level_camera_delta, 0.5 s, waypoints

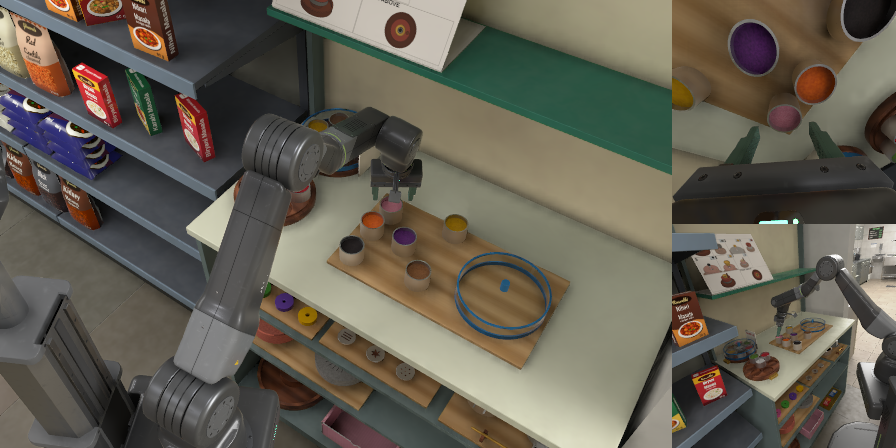R 127 1113 1057, 1 97 25, -100 0 2, 70. Base. Camera 1200, 0 75 66, 100 0 0

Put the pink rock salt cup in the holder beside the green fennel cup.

R499539500500500500500 B500500500
